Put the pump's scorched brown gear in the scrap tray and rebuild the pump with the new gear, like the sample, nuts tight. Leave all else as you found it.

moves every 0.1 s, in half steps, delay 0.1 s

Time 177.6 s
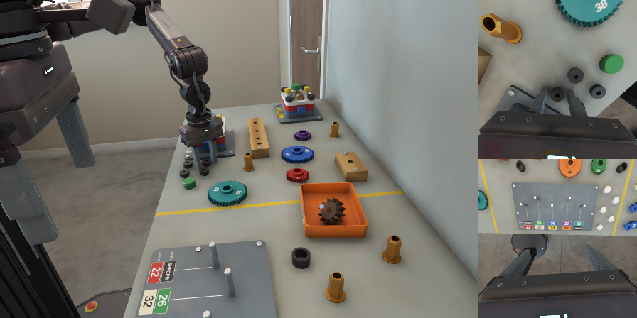C530 R455542317500600500514500401110e380462308 L466617457500600500416500445033e430511511

hold
hold
hold
hold
L498480501
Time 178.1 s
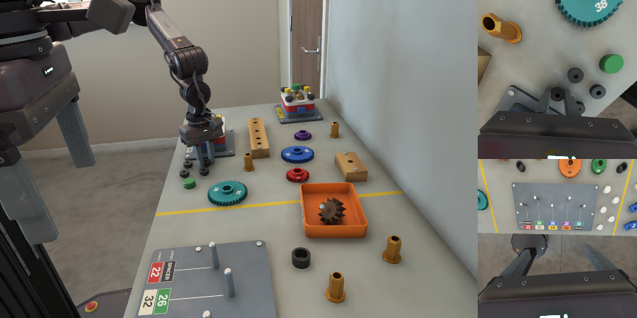C530 R455542317500600500514500401110e380462308 L466617457500600500416500445025e430511511

L496460502500496500500
L496436505500480500500e489464510
L494418510500460500500
L489404526500434500500e470452529
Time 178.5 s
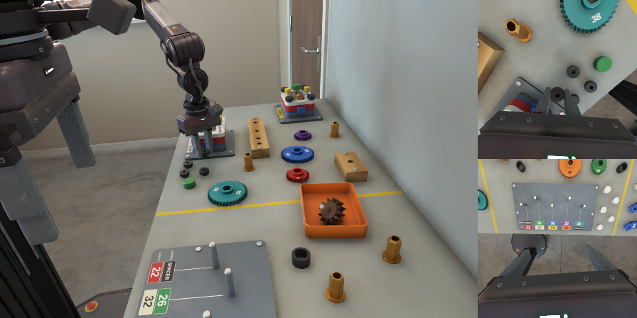C530 R455542317500600500514500401110e380463308 L465601459500600500431500428025e427504514

L478404543500412500500e459438533
L468432564500402500500e446450547
L463470576500404500500e443486555
L470506563498424501500e460514544
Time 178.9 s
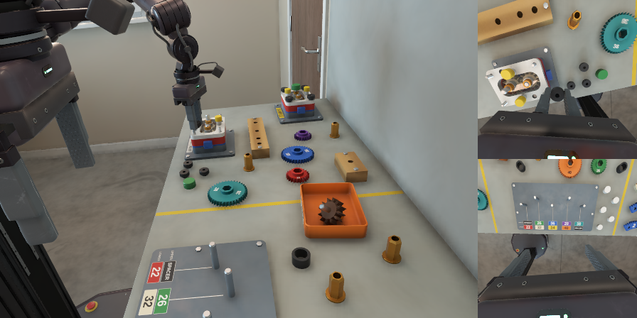C530 R455542317500600500514500401110e380463308 L459589471501600500487500401025e415495525

L481526542500448500500
L491526518500474500500
L497518504500492500500
hold
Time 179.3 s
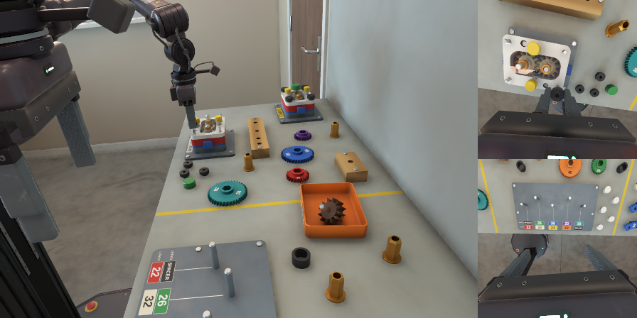C530 R455542318500600500514500401110e380462308 L457594476500600500512500401025e412499529

hold
L496498500
hold
hold
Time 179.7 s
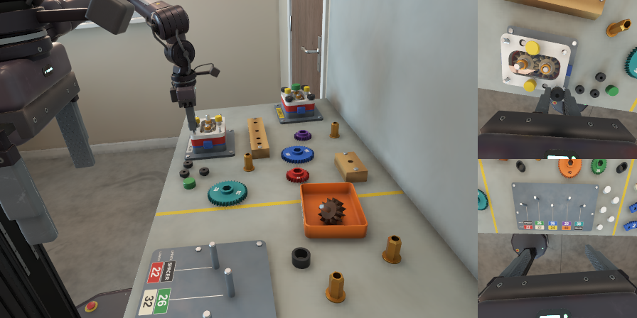C530 R455542317500600500514500401110e380462308 L457594476500600500512500401025e412499529

L498502501
L498504501
L498506501
L498506501
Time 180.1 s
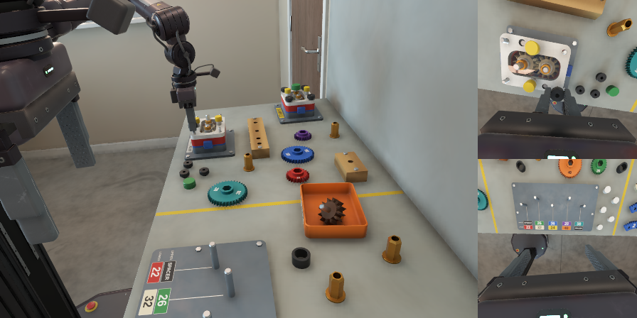C530 R455542317500600500514500401110e380462308 L457595476500600500512500401025e412499529

L498510501
L496512502
L496508502
hold
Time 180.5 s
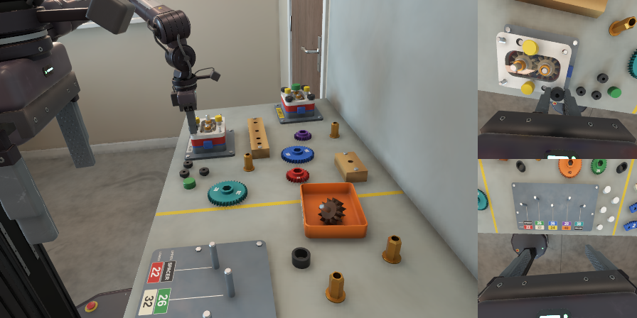C530 R455542317500600500514500401110e380462308 L457597476500600500512500401025e413500529

L498500501
hold
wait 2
L498502501500550500500
L498504501500600500500e506484490
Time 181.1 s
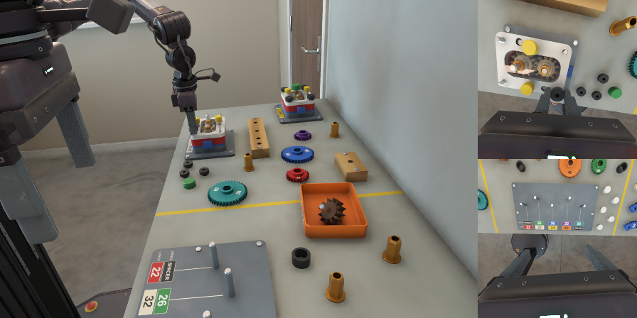C530 R455542317500600500514500401110e380462308 L457598476500600500497500400025e413500528

L498502501500616500500
L498502501500616500500
L498502501500618500500e505482488
L498502501500618500500
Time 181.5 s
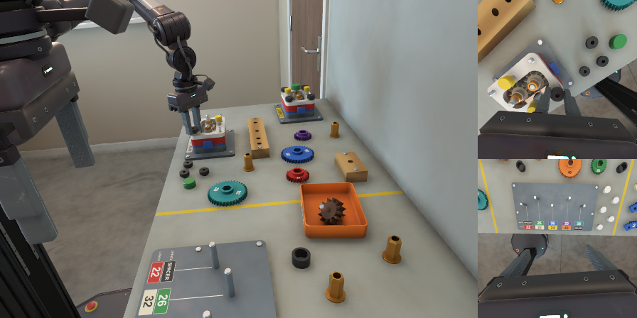C530 R455542318500600500514500401110e380462308 L457598476500600500420500440025e414496526

L498502501500618500500e503494496
L499502503500618500500
L499502503500618500500
L499502503500618500500e503506501
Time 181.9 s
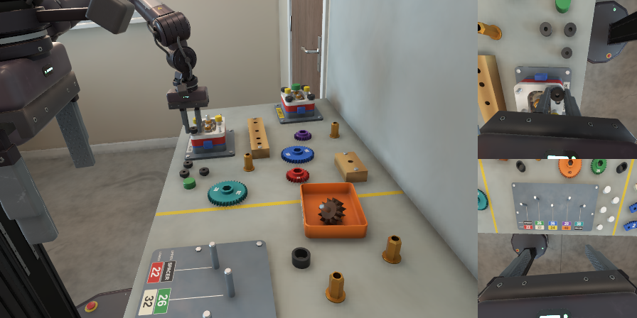C530 R455542317500600500514500401110e380462308 L457598476500600500407500536025e414494525

L498502501500616500500
L498502501500616500500e504504498
L498502501500618500500
L498502501500618500500
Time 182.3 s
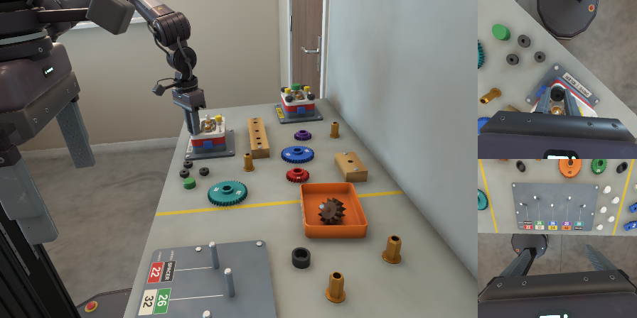C530 R455542317500600500514500401110e380462308 L457598476500600500459500591025e414494525

L498502501500618500500e503508501
L498502501500618500500
L498502501500618500500e504502498
L498502501500618500500e504504498
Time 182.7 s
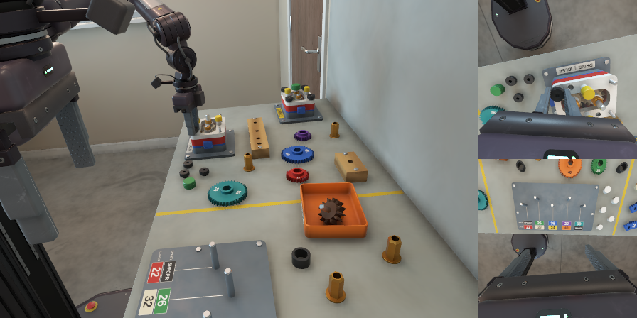C530 R455542317500600500514500401110e380462308 L457598476500600500546500589025e414494525

L498502501500618500500
L498502501500618500500e504504498
L498502501500618500500
L498502501500616500500e504500495
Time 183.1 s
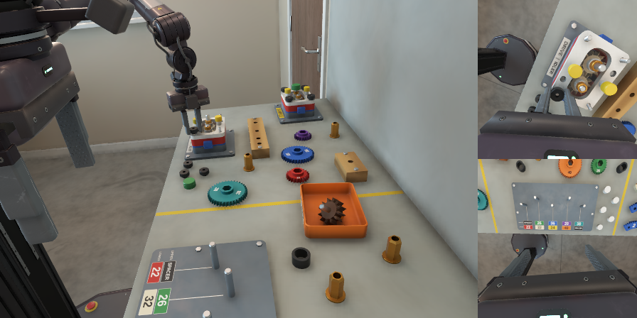C530 R455542317500600500514500401110e380462308 L457598476500600500598500519025e414494525

L498502501500618500500e503508501
L498502501500610500510
L498502501500568500509
hold
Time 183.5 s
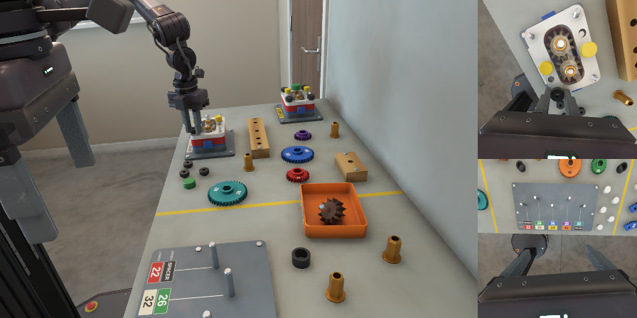C530 R455542317500600500514500401110e380462308 L457599476500600500585500447035e414494525

hold
hold
hold
hold
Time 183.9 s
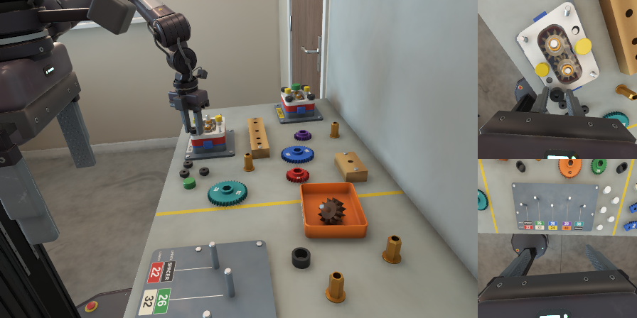C530 R455542317500600500514500401110e380462308 L457599476500600500585500447034e414494525

hold
hold
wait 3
L496498502499452498500
L498498501499402498500
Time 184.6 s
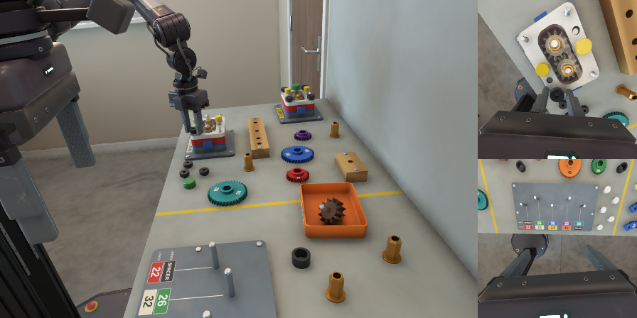C530 R455542317500600500514500401110e380462308 L457599476500600500587500451034e414495526

L498500501500386500500
L498500501500384500500e504516503
L498498501500384500500
L496498502500384500500
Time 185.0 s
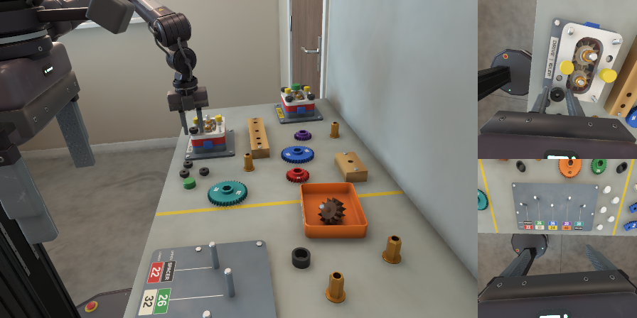C530 R455542318500600500514500401110e380462308 L457599476500600501594500535034e414499527

L498500501500384500500
L498500501499384498500e501514502
L496498502500384500500
L496498502500384500500
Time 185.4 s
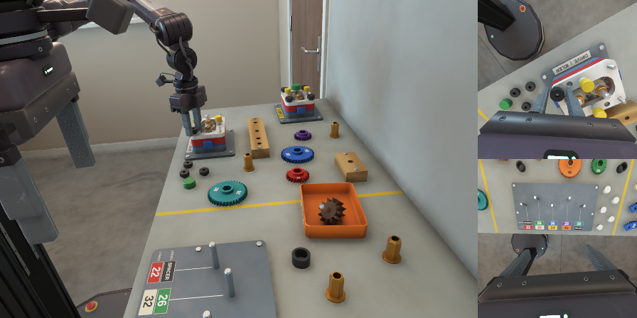C530 R455542317500600500514500401110e380462308 L457599476500600500532500595034e413503529

L498500501502382499500e504496495
L498500501502384499500
L499498498500384500500e501506502
L497498499499384498500e503498496
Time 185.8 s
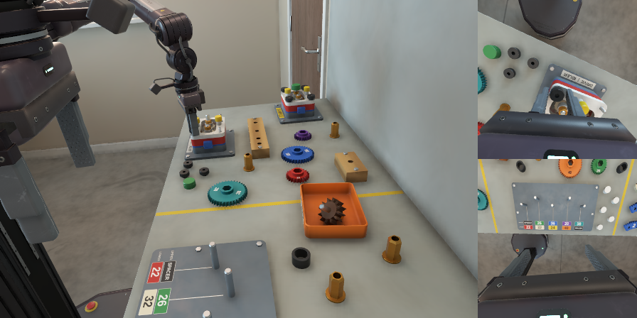C530 R455542317500600500514500401110e380462308 L457599476500600500446499584034e413504529

L496498502500384500500e501490497
L496498502500384500500
L498498501500384500500e501508502
L498500501500384500500e504496495
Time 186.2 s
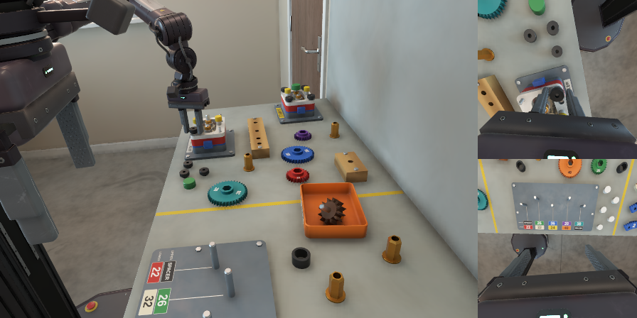C530 R455542317500600500514500401110e380462308 L457598476500600500401500511034e413504529

L498500501500384500500
L498498501500384500500e502504499
L496500502500382500500e503496496
L498498501499384498500
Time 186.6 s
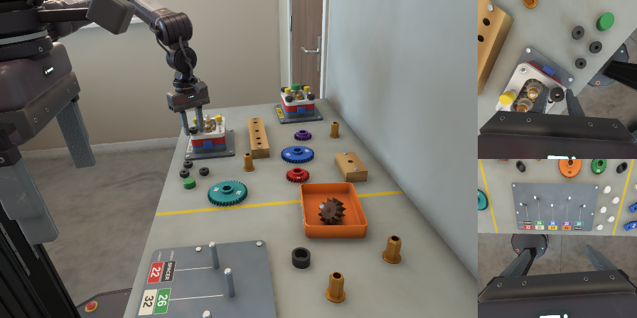C530 R455542317500600500514500401110e380462308 L457598476500600500437500422034e413503529

L498498501499384498500e499510503
L496500502500392500483
L498500501500434500500
L498500501500476500500
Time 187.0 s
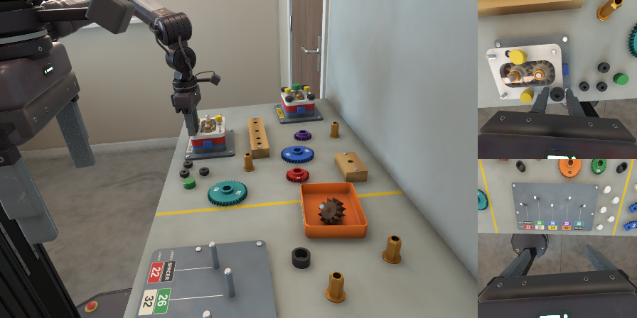C530 R455542317500600500514500401110e380462308 L457598476500600500502500400034e413506530

L498498501
hold
hold
L498498501500510500500
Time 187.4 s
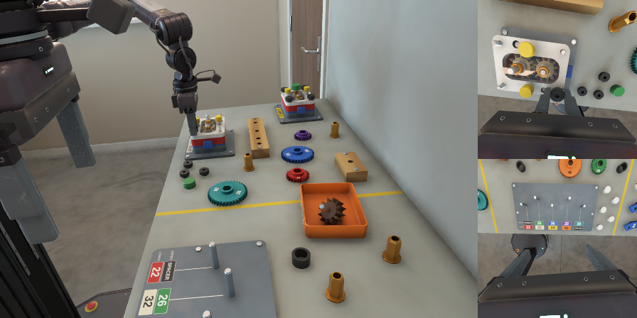C530 R455542318500600500514500401110e380462308 L457598476500600500507500400026e413506530

L498498501500550500500e503488496
L498498501500594500500
L498498501500614500500
L498498501500618500500e502480495
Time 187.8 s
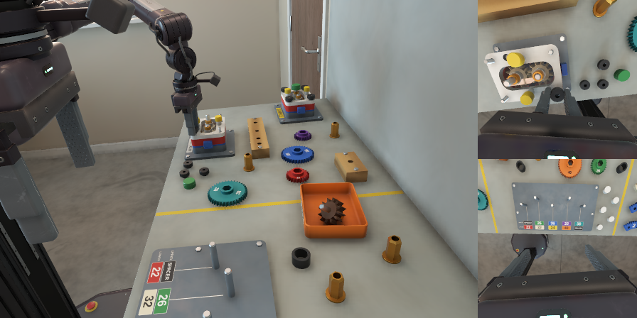C530 R455542317500600500514500401110e380462308 L457598476500600500459500409025e413503529

L498498501500618500500
L498498501500618500500
L498498501500616500500e504482491
L498498501500616500500
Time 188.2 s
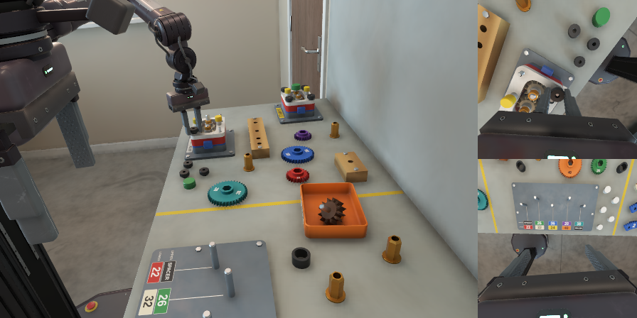C530 R455542318500600500514500401110e380463308 L457599476500600500401500486025e413499528

L498498501500618500500
L498498501500618500500e507480487
L498498501500618500500
L498498501500618500500
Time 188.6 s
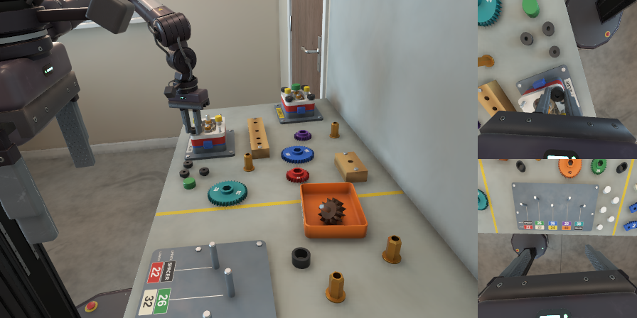C530 R455542318500600500514500401110e380462308 L457599476500600500420500560025e414495526

L498498501502618499500e504500495
L498498501502618499500
L498498501500616500500e504504495
L498498501500618500500
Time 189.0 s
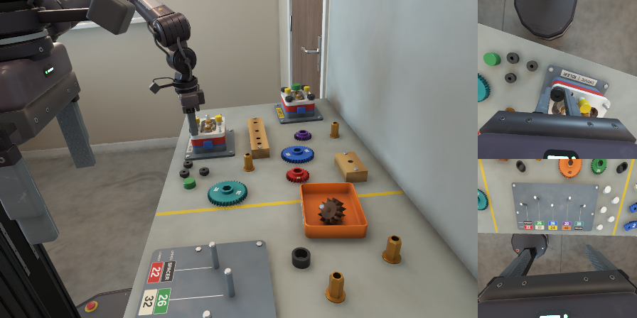C530 R455542318500600500514500401110e380462308 L457599476500600500497500600025e414495526

L498498501502618499500e504500495
L498498501500618500500e504504498
L498498501500616500500
L498498501500618500500e502502499
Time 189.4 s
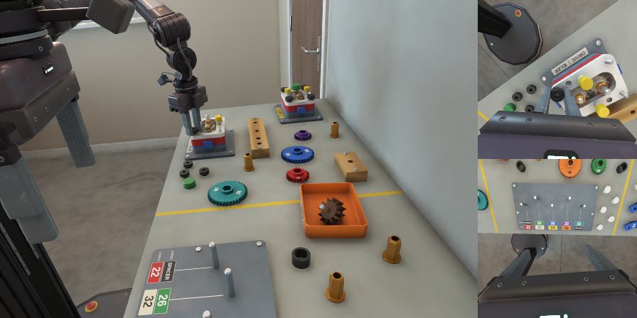C530 R455542318500600500514500401110e380462308 L457599476500600500577500564025e414494525

L498498501500618500500
L498498501500618500500
L498498501500618500500
L498498501500608500510
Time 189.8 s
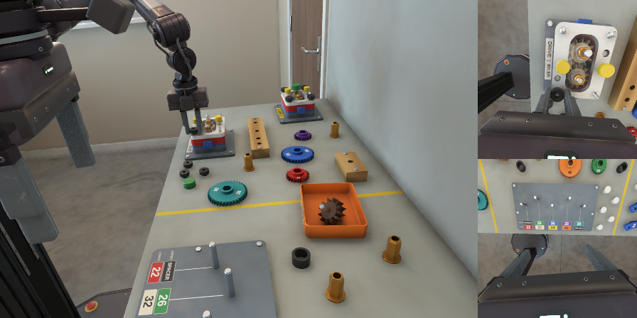C530 R455542317500600500514500401110e380463308 L457599476500600500595500469025e414493525

L498498501500568500509
L498498501500524500500
hold
hold
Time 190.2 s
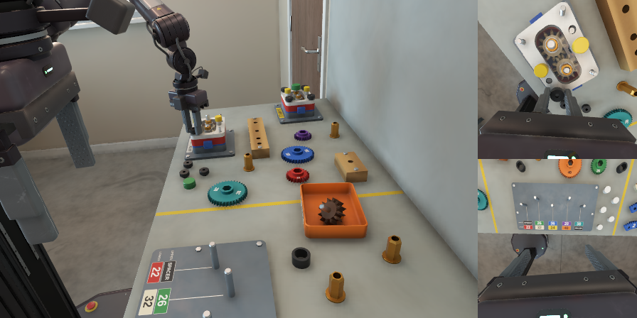C530 R455542317500600500514500401110e380463308 L457599476500600500581500442034e414492524

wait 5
L496500502
hold
hold
L498500501
hold
L498500501500492500500
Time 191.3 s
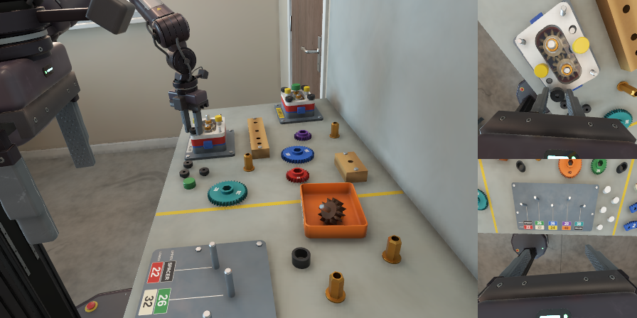C530 R455542317500600500514500401110e380463308 L457599476500600500582500442034e414492524

L498498501500450500500
L498498501499406498500
L496500502500386500500e500518509
L496500502500384500500
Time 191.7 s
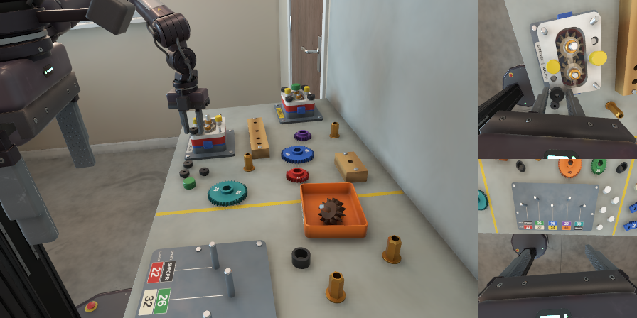C530 R455542317500600500514500401110e380462308 L457599476500600500600500509034e414495526

L498498501500384500500
L498500501500384500500
L496500502500382500500e500516504
L496500502500382500500
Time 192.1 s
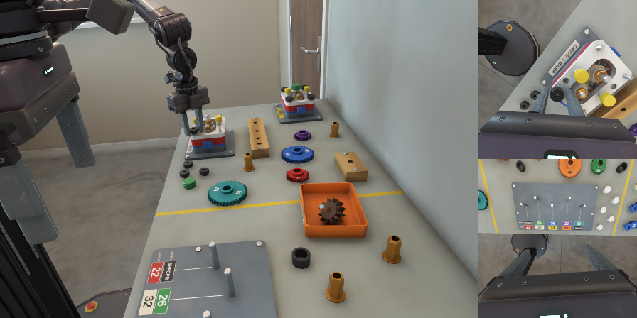C530 R455542317500600500514500401110e380463308 L457599476499600500564500577034e414499527

L498498501501384497500
L498498501502384499500e502514504
L498498501500382500500
L498500501500382500500
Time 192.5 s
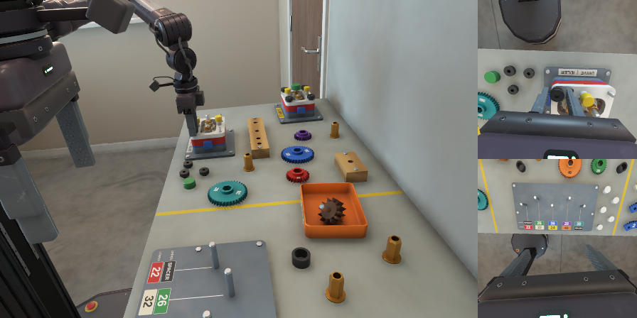C530 R455542317500600500514500401110e380462308 L457599476500600500469499595034e413503529

L498500501500384500500e501506502
L496500502500384500500e503492496
L497498499499384498500
L497498499500382500500e501510502
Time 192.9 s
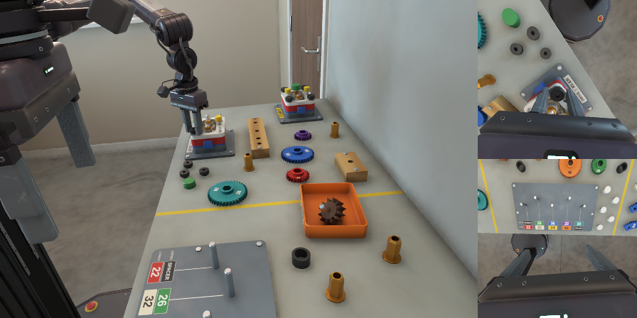C530 R455542317500600500514500401110e380462308 L457599476500600500411500546034e413504529

L496500502500382500500e503494496
L498500501500384500500
L498498501500384500500e502506499
L496500502500382500500e503494496
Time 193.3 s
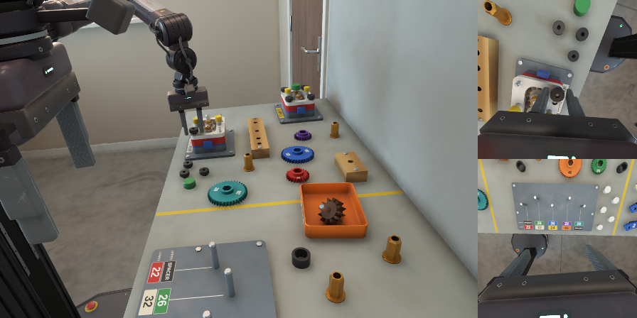C530 R455542317500600500514500401110e380463308 L457599476500600500409500459034e413504529

L498498501500382500500e503492496
L498498501500392500483
L498498501500432500500
L496500502500476500500
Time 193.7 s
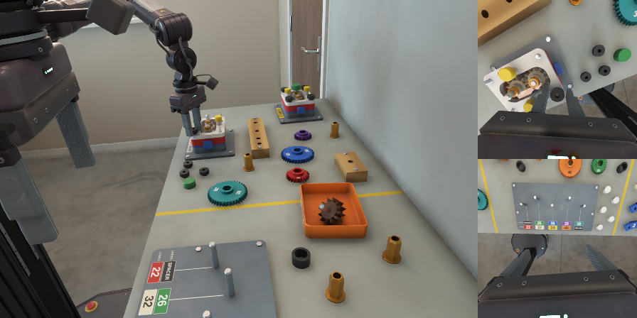C530 R455542317500600500514500401110e380463308 L457599476500600500460500408034e413505529

hold
hold
hold
L498498501500508500500
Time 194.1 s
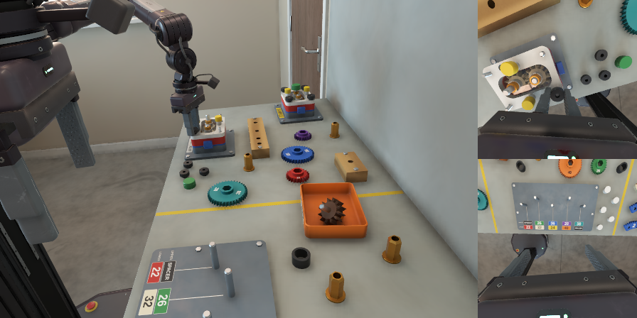C530 R455542317500600500514500401110e380463308 L457599476500600500461500408025e413505529

L498498501500550500500
L498498501500594500500e505486493
L498498501500614500490
L498498501500618500500e504478491
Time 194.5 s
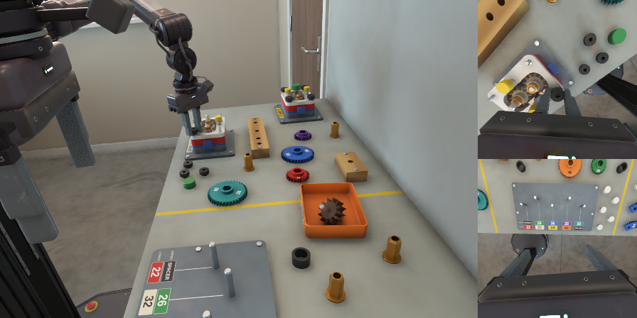C530 R455542318500600500514500401110e380462308 L457599476500600500411500455025e413503529

L498498501500618500500
L498498501500616500500
L498498501500618500500e504482491
L498498501500618500500
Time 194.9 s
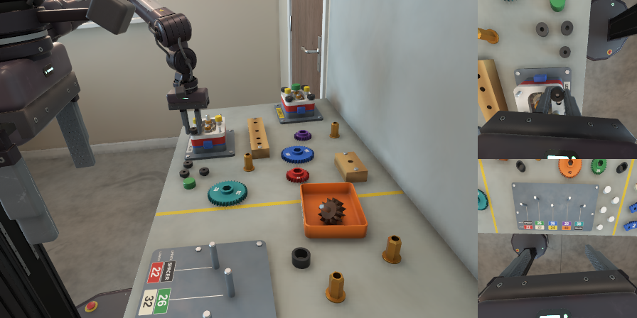C530 R455542318500600500514500401110e380462308 L457599476500600500405500532025e414498527

L496498502500618500500e505480488
L496498502500618500500
L496498502500618500500e503498496
L496498502500618500500
